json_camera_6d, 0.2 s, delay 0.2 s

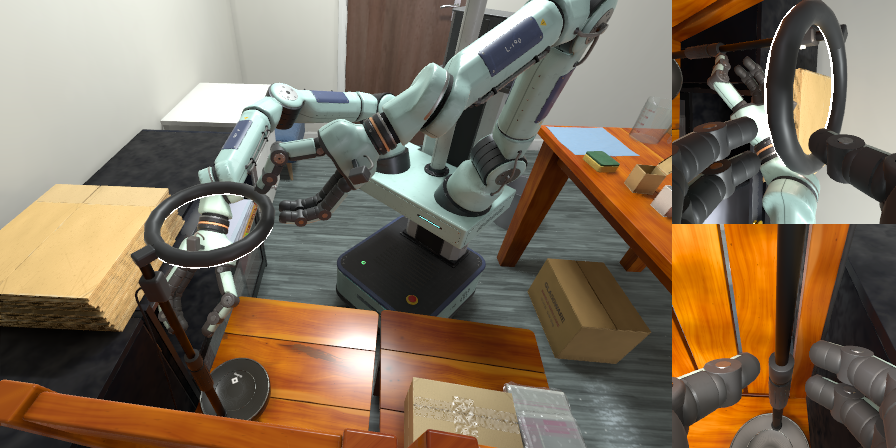R -270 189 645, -12 97 -23, -99 -10 9, 37, tips 0 -31 176, 15 29 178, -15 29 178. L -95 -44 561, -84 48 24, -51 -60 -62, 39, tips 0 31 176, 15 -30 178, -15 -31 178. Camera 1372, 1 -76 -65
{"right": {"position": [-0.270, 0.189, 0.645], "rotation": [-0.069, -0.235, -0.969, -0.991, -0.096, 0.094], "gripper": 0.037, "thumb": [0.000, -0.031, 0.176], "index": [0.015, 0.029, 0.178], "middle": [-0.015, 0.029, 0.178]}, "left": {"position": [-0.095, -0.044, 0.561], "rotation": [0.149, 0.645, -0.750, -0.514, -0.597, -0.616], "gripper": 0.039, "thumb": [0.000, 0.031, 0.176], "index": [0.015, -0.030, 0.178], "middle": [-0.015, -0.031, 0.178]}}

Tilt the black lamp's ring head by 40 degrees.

{"right": {"position": [-0.275, 0.207, 0.623], "rotation": [-0.069, -0.236, -0.969, -0.991, -0.099, 0.095], "gripper": 0.025, "thumb": [0.000, -0.024, 0.177], "index": [0.015, 0.023, 0.178], "middle": [-0.015, 0.022, 0.178]}, "left": {"position": [-0.127, -0.030, 0.571], "rotation": [0.170, 0.643, -0.747, -0.512, -0.590, -0.624], "gripper": 0.010, "thumb": [0.000, 0.018, 0.176], "index": [0.015, -0.017, 0.178], "middle": [-0.015, -0.018, 0.178]}}
